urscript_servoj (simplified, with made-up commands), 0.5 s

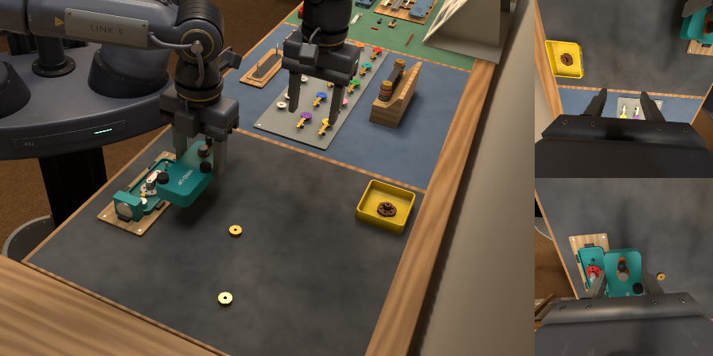R joints -26 68 42 63 -52 83 -62, 452 176 76, 0 0 -100, 74 67 0, 57. L joints 16 18 2 90 -22 68 -54, 450 373 132, 0 0 -100, -74 -67 0, 60. Torso joints 476. Base. Camera 1118 -32 643, -68 34 -65, 39 92 7
right: servoj([-0.4494, 1.1938, 0.7415, 1.0972, -0.9121, 1.4404, -1.0815])
right: rq_move(122)
left: servoj([0.2773, 0.3071, 0.0391, 1.5735, -0.3810, 1.1954, -0.9491])
left: rq_move(116)
set_torso([0.476])
set_base([0.000, 0.000, 0.0000])

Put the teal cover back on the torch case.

right: servoj([-0.4180, 1.1448, 0.7472, 1.2078, -0.9045, 1.4063, -1.0428])
right: rq_move(133)
left: servoj([0.2768, 0.3065, 0.0393, 1.5744, -0.3813, 1.1955, -0.9484])
set_base([0.000, 0.000, -0.0003])
